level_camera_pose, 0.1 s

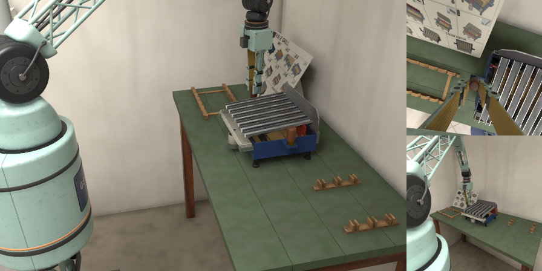R 188 630 1521, 0 100 0, 36 0 -93, 28. Base. Camera 795, -1 49 87, 100 3 0
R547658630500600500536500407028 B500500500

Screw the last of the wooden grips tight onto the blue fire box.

R547658630500600500501500400018
